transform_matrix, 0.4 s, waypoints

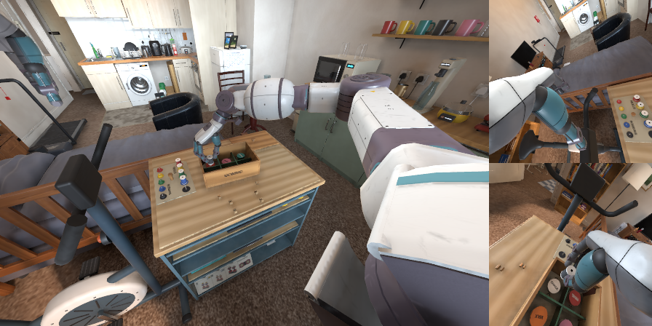R 699 -386 161, -1 0 -100, 38 93 0, 19, tips 21 38 153, 33 77 154, 8 77 154. L 831 -41 491, 0 0 -100, -100 0 0, 119, tips 22 14 152, 30 -130 154, 6 -130 154. Camera 180 -62 620, 52 -56 -64, -73 -68 0
right matrix: -0.926 0.378 -0.005 0.699 0.378 0.926 -0.003 -0.386 0.004 -0.004 -1.000 0.161; gripper: 0.019; thumb: 0.021 0.038 0.153; index: 0.033 0.077 0.154; middle: 0.008 0.077 0.154
left matrix: 0.002 -1.000 0.004 0.831 -1.000 -0.002 0.001 -0.041 -0.001 -0.004 -1.000 0.491; gripper: 0.119; thumb: 0.022 0.014 0.152; index: 0.030 -0.130 0.154; middle: 0.006 -0.130 0.154

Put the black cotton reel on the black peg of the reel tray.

right matrix: -0.926 0.377 0.001 0.733 0.377 0.926 0.002 -0.272 -0.001 0.002 -1.000 0.135; gripper: 0.004; thumb: 0.023 0.047 0.151; index: 0.033 0.073 0.154; middle: 0.008 0.073 0.153
left matrix: 0.002 -1.000 0.004 0.831 -1.000 -0.002 0.000 -0.041 0.000 -0.004 -1.000 0.491
